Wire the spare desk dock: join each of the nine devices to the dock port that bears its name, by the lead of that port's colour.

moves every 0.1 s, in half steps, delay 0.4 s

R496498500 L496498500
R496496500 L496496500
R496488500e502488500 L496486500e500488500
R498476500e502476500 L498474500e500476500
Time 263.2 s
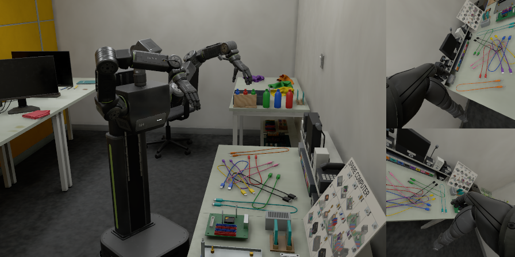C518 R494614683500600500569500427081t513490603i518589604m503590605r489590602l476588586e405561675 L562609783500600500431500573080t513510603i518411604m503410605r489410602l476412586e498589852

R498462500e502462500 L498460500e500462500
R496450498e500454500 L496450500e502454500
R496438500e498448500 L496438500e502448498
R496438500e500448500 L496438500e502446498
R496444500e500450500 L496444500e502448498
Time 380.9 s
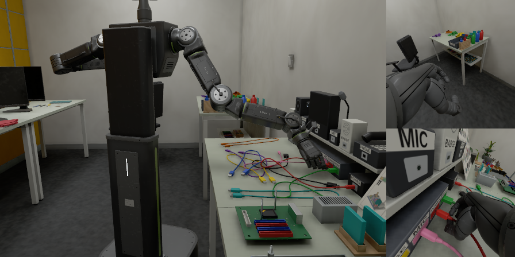C513 R617600497544590501502500400000t513532590i516547591m505536562r492534556l482533550e528540540 L405540702549587487476500403020t514483591i514438591m505464562r492466555l482467550e327504630

hold
R508502501500496500500t507494501i499506500
R510502503500490500500t507492501
R510500505500486500500t507491501i499505500
R510498505500484500500t506494501
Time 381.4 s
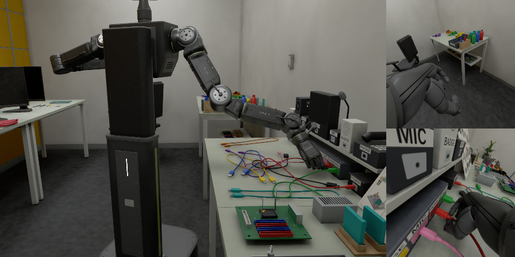C513 R617601497544590501502500400000t515532590i516547591m505536562r492534556l482533550e528540541 L405540702549587487476500403020t514483591i514438591m505464562r492466555l482467550e327504630

R508498505500484500500
R504500504500484498500t499499500
R502500504500484498500t498500500
R502500506500486498500t497500500
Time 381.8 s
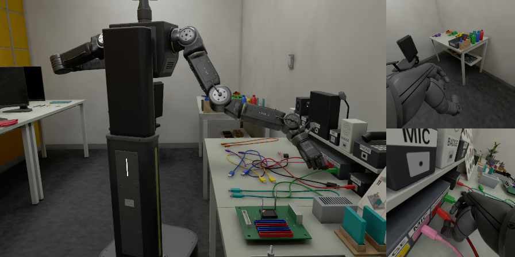C513 R618601498544590504509500400009t520523591i515553591m505536562r492534556l482533550e527540539 L405540702548587487476500403020t514483591i514438591m505464562r492466555l482467550e327504630

R502498506500486500500t496500500m500501500
R502498504500488500500t496499500
R500500502500492500500
R500500502t498499500
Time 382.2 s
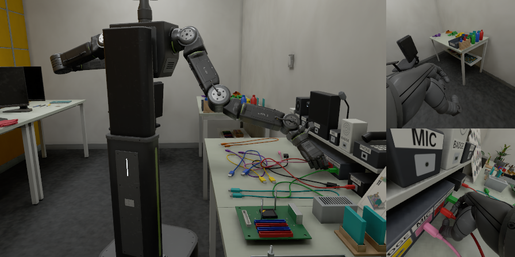C513 R619601499544589508519500402008t518525591i515553591m505536562r492534556l482533550e525540538 L405539702548587488476500403020t514483591i514438591m505464562r492466555l482467550e327504630

Rt498499500
hold
Rm500499500
Rt500501500i500499500
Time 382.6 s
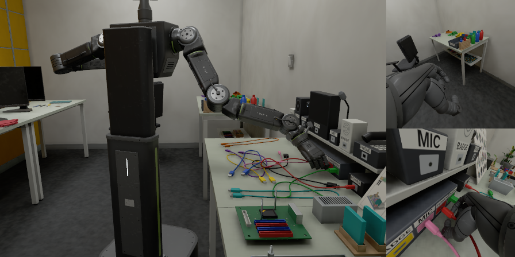C513 R619601499544589511524500403008t515525590i515554591m505537562r492534556l482533550e524539536 L405539702548587488476500403020t514483591i514438591m505464562r492466555l482467550e327504630

R500498498500506500500t500503499i500497499r500500499l500500499
R500496496500510502500t501508497i501492497m500500498r500500498l500500498
R500494494500516502500t502513494i502488494m500500497r500500497
R502494494500518502500t501508497i501494497l501500498
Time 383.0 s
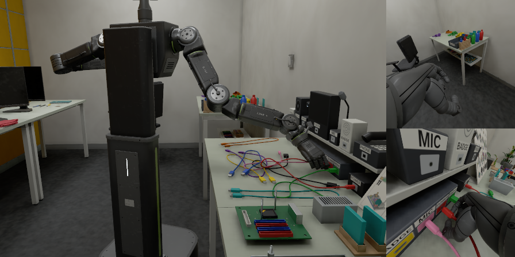C513 R619601500544589511524500403007t514525590i515553591m505536562r492534556l482533550e524539536 L405539702548587487476500403020t514483591i514438591m505464562r492466555l482467550e327504630

R502494494500518502500t501504499i500499500m500500497r500500498l501501498
R502496496500518502500t501500501r500500498
R502498496498516500500t501500500m500500497r500500498l500500498
R500500498498514500500i500500501r500501498l500500498
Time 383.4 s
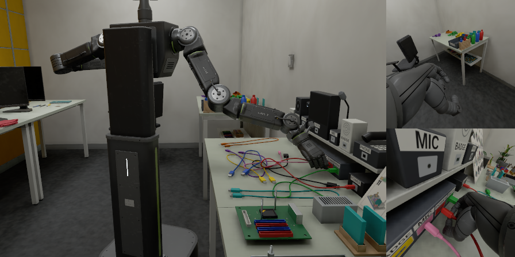C513 R619600499544590508516501401000t514530589i516546589m505537559r492534553l482533548e526540538 L405540702548587487476500403020t514483591i514438591m505464562r492466555l482467550e327504630

R502500500500510500500t499496501i499505502m500498504r500499503l500500501
Rt500496501m500499504r500499503l500499502
hold
Rm500501503r500500501l500500501
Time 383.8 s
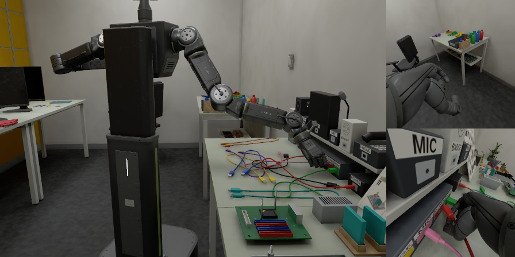C513 R619600498544590503506500400000t515530589i516548590m505537556r492534551l482533546e529540540 L405540702548587487476500403020t514483591i514438591m505464562r492466555l482467550e327504630

Rl500500502
Rr499501501
hold
Rr500501501l500500501
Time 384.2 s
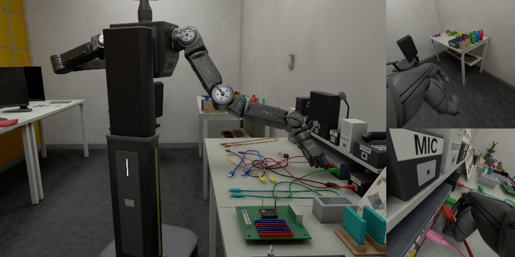C513 R620600498544590502504500400005t515527590i515552592m505536561r492533554l482533548e530540541 L405540702548587487476500403020t514483591i514438591m505464562r492466555l482467550e327504630

hold
Rt500497500i500503500r500500501
R498494498t499492500i499508499
R498490498t499490501i499510499
R500488500t499490502i499507500
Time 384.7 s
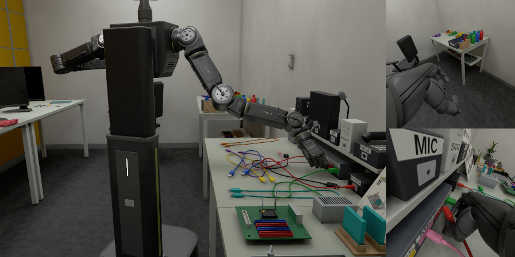C513 R620600498544590502504500400006t515526590i515552592m505536562r492534555l482533550e530540541 L405540702548587487476500403020t514483591i514438591m505464562r492466555l482467550e327504630

R502490502t499494500i499506501
R502492504t500499499
R500496504t500501499i500501500
Ri500499500
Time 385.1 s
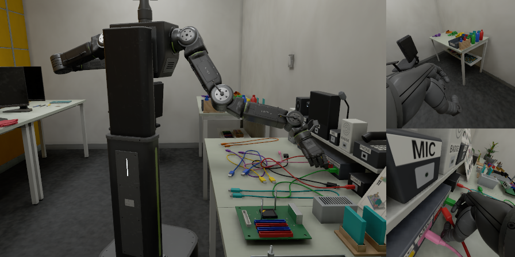C513 R619598498544590502504500400019t514517591i514561591m505536563r492533556l482533550e529540540 L405540702548587487476500403020t514483591i514438591m505464562r492466555l482467550e327504630

R500498502
hold
hold
hold
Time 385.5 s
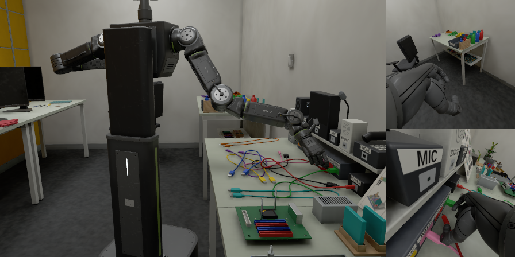C513 R620597498544590502504500400021t513516590i514563592m505536563r492533556l482533550e529540540 L405540702548587487476500403020t514483591i514438591m505464562r492466555l482467550e327504630

R498484500t501505500i501495500
R494466502
R488452505500498500500i501495500
R479450514500496500500t500502500i500497500
R462454531500490500500
R442462552500486500500t500502500e417522488
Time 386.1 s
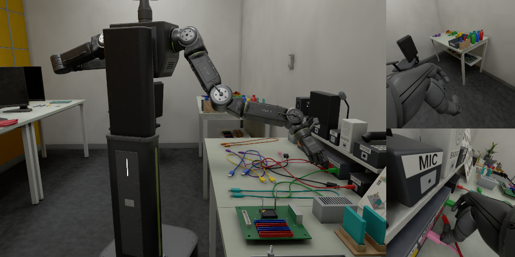C513 R619594499544590502504500400015t514520590i514558592m505536563r492533556l482533550e527540539 L405540702548587487476500403020t514483591i514438591m505464562r492466555l482467550e327504630

R427466569500480500500t500501499i501497499e401522489
R418468576500476500500t501507497i502491496m500500498r500500498l500500498
R418470576500476500500t500501500i500498500m500501500r500501500l501500500
R424472573502478500500i499503501
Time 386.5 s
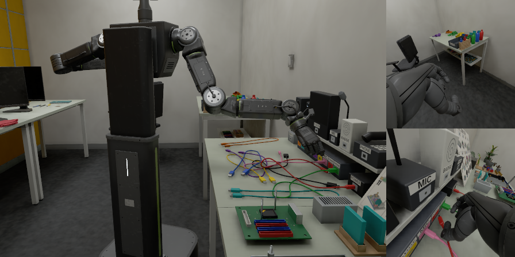C513 R613587504544590504508500400012t514522591i514556592m505536563r492533556l482533550e517543537 L405540702548587487476500403020t514483591i514438591m505464562r492466555l482467550e327504630

R442478558502482500500m500500501r500500501l500500501
R459486541502488500500
R478494522
hold
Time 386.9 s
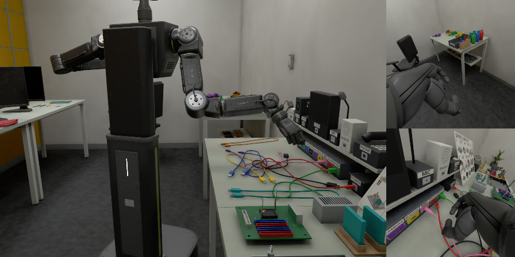C513 R599581517543590509522499402008t514525590i515553591m505537562r492534555l483533550e499546537 L405540702548587487476500403020t514483591i514438591m505464562r492466555l482467550e327504630

hold
hold
hold
hold
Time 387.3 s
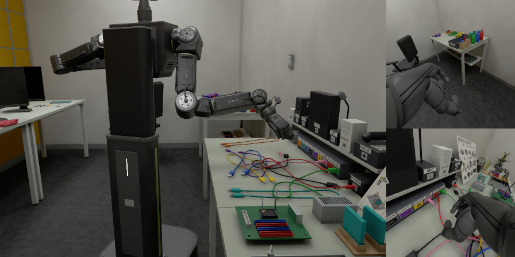C513 R593579523542590512527500404010t514523590i514556591m505536562r492534556l482533550e493546538 L405540702548587487476500403020t514483591i514438591m505464562r492466555l482467550e327504630

hold
R502500498
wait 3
R506508496500508500500t500503500i500498500
R513514493500518500500t500503499i500497499e523508512
R521526486500534500500t501511496i502490496m500500498r500500498l500500498
R530536480500548502500t500501499i500498499m499500500r500500499l501500500
R538544477500560502500t501508497i501492497m500500498r500500499l500500499
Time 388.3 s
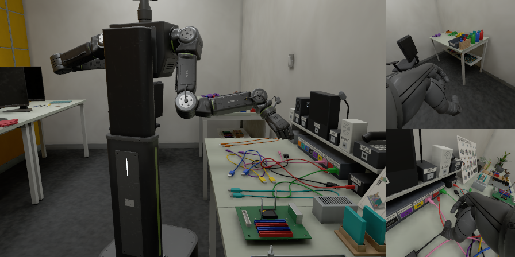C513 R594579522542590512527500404010t514524590i514556591m505536562r492534556l482533550e493546538 L405540702548587487476500403020t514483591i514438591m505464562r492466555l482467550e327504630

R542548473498566500500t500496503i499504503m500500501r500500501l500500501
R542546473498566500500t500496502e605508568
R538542475498560500500e605500574
R527540482500546500500e587496569
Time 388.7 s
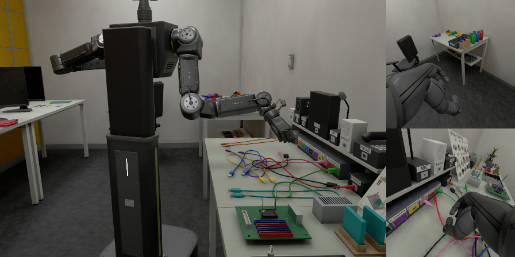C513 R598585519544590501500501400000t515530588i516549589m505536561r492534554l482533549e503550545 L405540702548587487476500403020t514483591i514438591m505464562r492466555l482467550e327504630

R517540489500532500500e564492557
R506540494500518500500e543494545
R502538498500510500500e527496536
R500526500e514498521
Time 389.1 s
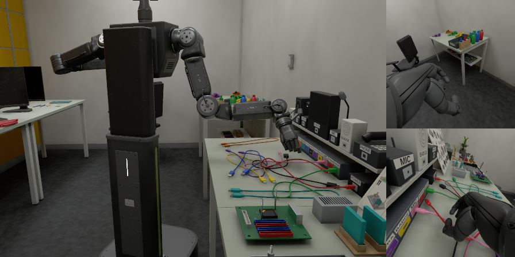C513 R605592514542590486467500406005t515527590i515553592m505536562r492534555l482533550e521550557 L405540702548587487476500403020t514483591i514438591m505464562r492466555l482467550e327504630

hold
hold
hold
hold
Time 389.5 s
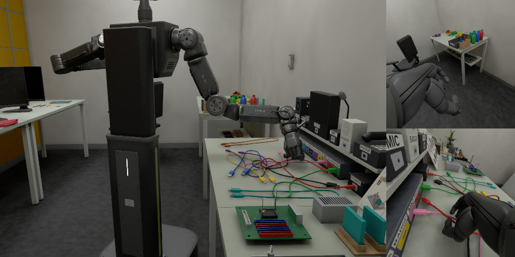C513 R606600513540590481456501410006t515526590i515553592m505536562r492534555l482533550e527550564 L405540702548587487476499403020t514483591i514438591m505464562r492466555l482467550e327504630

hold
Rt500506500i501495500
hold
Ri501494499
Ri500494499
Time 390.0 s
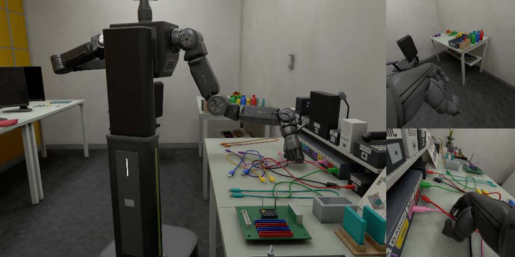C513 R606600513540590481456501410006t515526590i515553592m505536562r492534555l482533550e527550564 L405540702548587487476499403020t514483591i514438591m505464562r492466555l482467550e327504630

Rt500502500
Ri500495499
Rt500503500i501495499
Rt500504500i501494499
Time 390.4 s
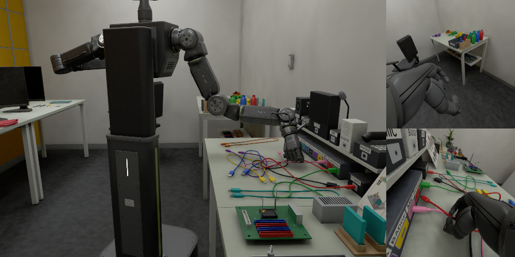C513 R606600513540590481456501410000t514532590i516547592m505536562r492534555l482533550e527550564 L405540702548587487476499403020t514483591i514438591m505464562r492466555l482467550e327504630

Rt501501499i501498499
Rt502508495i502491494m500500499r500500499l501500499
Rt502516490i503485489m500500497r500500497l501500498
Rt503520487i504482485
Rt503519488m500500497l501500498
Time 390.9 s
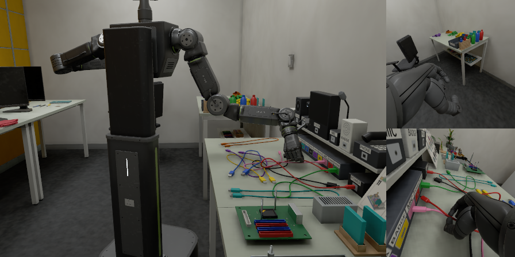C513 R606600513540590481456501410000t514532592i516545593m505536562r492534555l482533550e527550564 L405540702548587487476499403020t514483591i514438591m505464562r492466555l482467550e327504630

Ri504482486m500500497r500500498l500500498
R498496502500498500500r500500498
R494486504500496500500i504482487m500500497r500500498l500500498e489506511
R487480507498490498500r500500498e474514522
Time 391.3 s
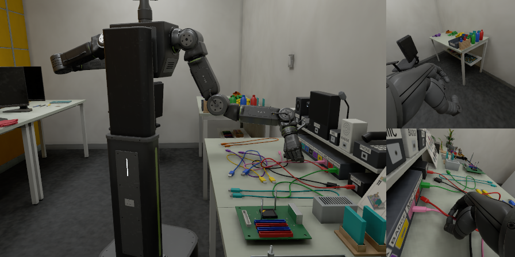C513 R606600513540590481456501410000t514533590i516545592m505536560r492534553l483533548e527550564 L405540702548587487476499403020t514483591i514438591m505464562r492466555l482467550e327504630

R479476512496480494500m500500497r500500498l500501498e452522524
R471474518497472492500r500500498
R466472522495466488500m500501498r500501498l500501498
R466472522497468488500
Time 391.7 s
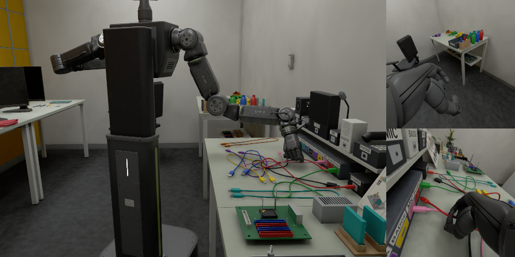C513 R605598514540590482459501409000t515533590i516545592m506537556r492533550l482533546e525551566 L405540702548587487476500403020t514483591i514438591m505464562r492466555l482467550e327504630

R473478518497472490500m500501499l500501499
R483484511498482494500r500501499
R492494505498490496500
R498498502500496498500
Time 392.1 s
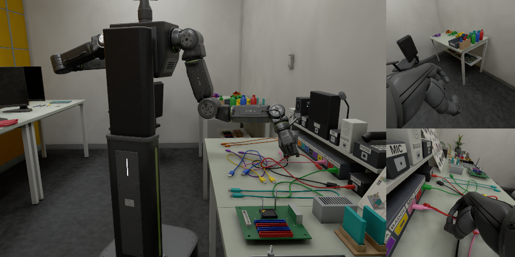C513 R601594517548587487474500403000t515533590i516545592m506537553r492534548l482534544e512555568 L405540702548587487476499403020t514483591i514438591m505464562r492466555l482467550e327504630

Rr499501500
hold
hold
hold
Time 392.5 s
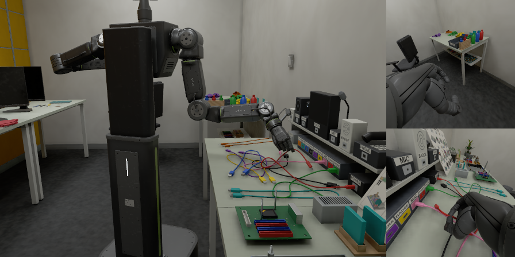C513 R598591520552585492484500401000t515533590i516544592m506538553r492535547l482535543e506556567 L405540702548587487476499403020t514483591i514438591m505464562r492466555l482467550e327504630

R502488500500496500500r500501499
R502476502500488500500
R502464506500482500500
R503462512500476500500
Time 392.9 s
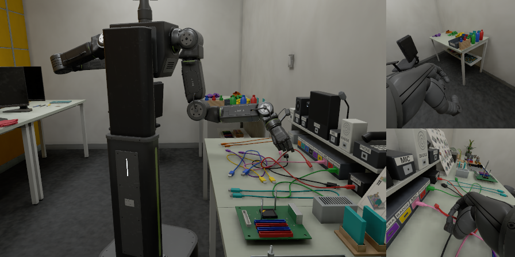C513 R598591520552585492485500401000t515533590i516544592m506538553r491536547l482535543e506556567 L405540702548587487476499403020t514483591i514438591m505464562r492466555l482467550e327504630

R504470522500474500500
R506482533500472500500
R507494541502472500500
R507500545502472500500
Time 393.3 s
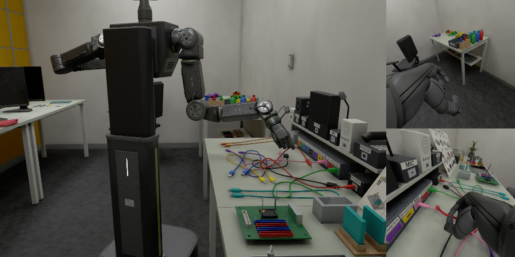C513 R598587521553585496492500400000t515533590i516544592m506538553r491536547l482535543e504556565 L405540702548587487476499403020t514483591i514438591m505464562r492466555l482467550e327504630

R507504545500472500500
R507504545500474498500
R505504538500478498500e483498481
R504504528500482500500e486496473
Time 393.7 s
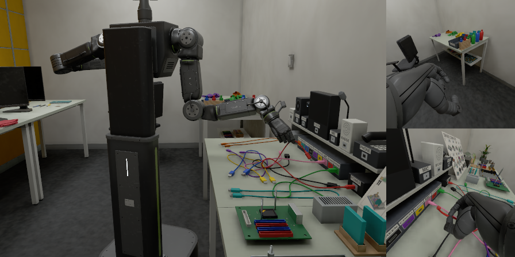C513 R599583527552585505509500400000t515533590i516544592m506538553r491536547l482535543e500556564 L405540702548587487476499403020t514483591i514438591m505464562r492466555l482467550e327504630

R503502516
R502502506502494500500
hold
hold
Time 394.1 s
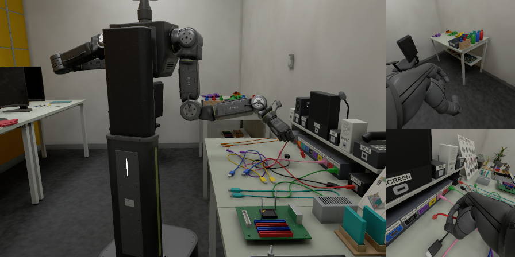C513 R600584535552585512524500403000t515533590i516544592m506538553r491536547l482535543e497555561 L405540702548587487476499403020t514483591i514438591m505464562r492466555l482467550e327504630

hold
hold
hold
hold
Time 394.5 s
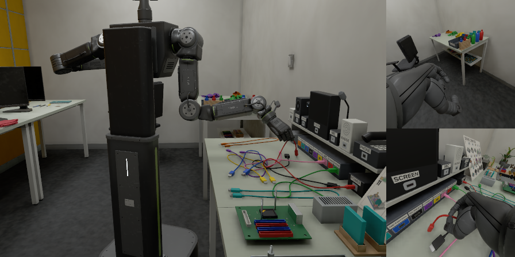C513 R600584537551585515528500404000t515533590i516544592m506538553r491536547l482535543e496555560 L405540702548587487476499403020t514483591i514438591m505464562r492466555l482467550e327504630

hold
hold
hold
hold
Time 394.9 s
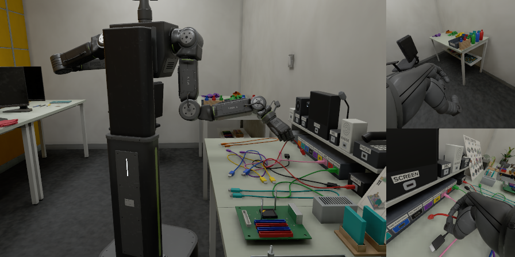C513 R600584537551585515528500404000t515533590i516544592m506538553r491536547l482535543e496555560 L405540702548587487476499403020t514483591i514438591m505464562r492466555l482467550e327504630

hold
hold
hold
hold
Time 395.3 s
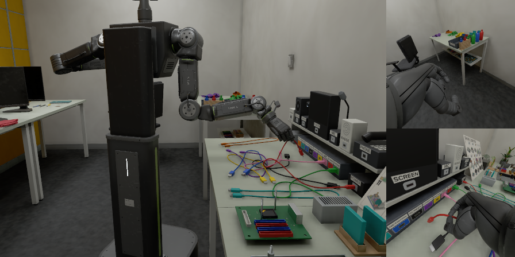C513 R600584537551585515528500404000t515533590i516544592m506538553r491536547l482535543e496555560 L405540702548587487476499403020t514483591i514438591m505464562r492466555l482467550e327504630

R496514494500500504500
R491528491498500506500e493494481
R483538487497498508500e485490465
R477542484498498506500e480486452
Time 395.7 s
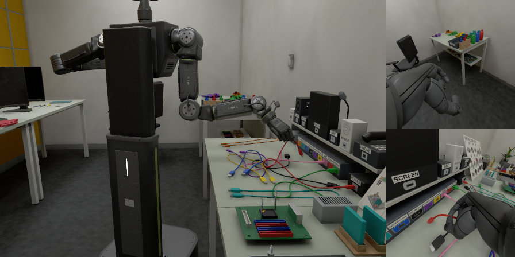C513 R600584537551585515528500404000t515533590i516544592m506538553r491536547l482535543e496555560 L405540702548587487476499403020t514483591i514438591m505464562r492466555l482467550e327504630

R471542482500496506500e476484450
R469540482500494506500e476480448
R473538484498492506500e480478448
R479538486498492506500e488478451
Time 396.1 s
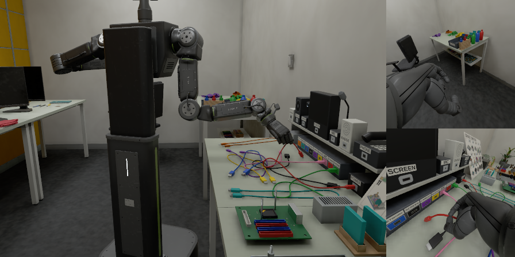C513 R598589535548587514528500404000t515533590i516544592m506538553r491536547l482535543e494554555 L405540702548587487476499403020t514483591i514438591m505464562r492466555l482467550e327504630

R485536489498492506500e495482458
R489532489500492506500e498484468
R492520493e500490480
R496510496
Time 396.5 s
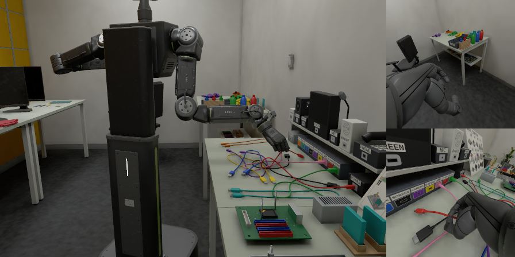C513 R593597532545588515532500405000t515533590i516544592m506538553r491536547l482535543e491550546 L405540702548587487476499403020t514483591i514438591m505464562r492466555l482467550e327504630

hold
hold
hold
Rt503516490i504485489m500500501r500500501
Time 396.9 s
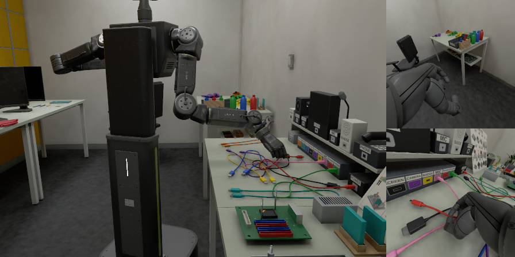C513 R591602531541590516535500406000t515533590i516544592m506538553r491536547l482535543e490548542 L405540702548587487476500403020t514483591i514438591m505464562r492466555l482467550e327504630

Rt501506496i501495495m500499504l500500502
Rt500494500i499507499m500499507r500498504l501498504
Rt500490501i499511500m500499505r500498507l500499504
Rt500488502i498512501
Rt500492501m500500502l500500501
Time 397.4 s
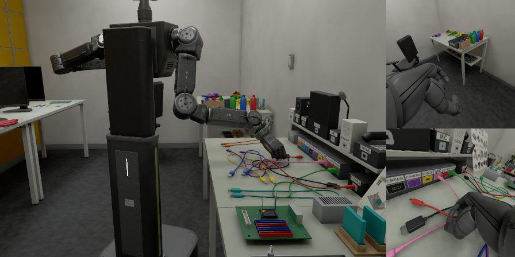C513 R591602531541590516536500407000t515533590i516545592m506537554r491536547l482535543e490548542 L405540702548587487476500403020t514483591i514438591m505464562r492466555l482467550e327504630

Rt500498500i500502500m500500504r500500502l500500501
Ri500499500l500500501
Rl500500501
Rl501500501
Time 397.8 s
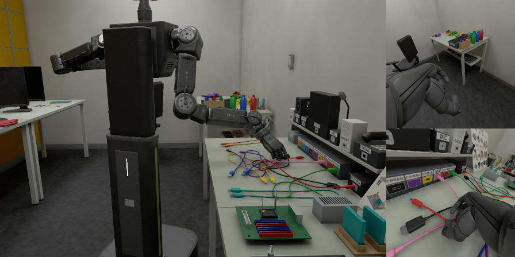C513 R591602531541590516536500407012t514522591i514557592m506536559r492534554l482534547e490548542 L405540702548587487476500403020t514483591i514438591m505464562r492466555l482467550e327504630

R502494500
R502482500
R506474502500502502500l500500501
R514470503500508502500
R526472506500514500500
